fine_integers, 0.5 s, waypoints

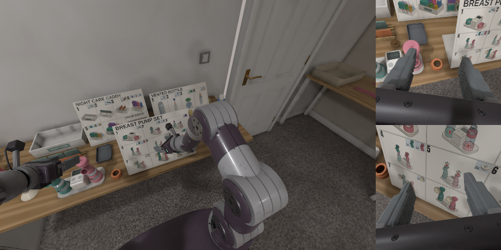R 507 -84 195, 66 42 -62, 54 -84 0, 73. L 440 268 353, 72 -27 -64, -35 -94 0, 64. Base. Camera 17 -30 817, 65 -27 -71, -38 -93 0
50698,-8418,19459,-25183,-7348,-12249,7334,43950,26770,35310,26689,-4739,12553,6367,0,0,0

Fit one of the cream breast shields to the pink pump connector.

51014,-23458,16835,-27081,-3617,-13037,7734,43955,26741,35309,26709,-4738,12555,6367,-10,-23,0
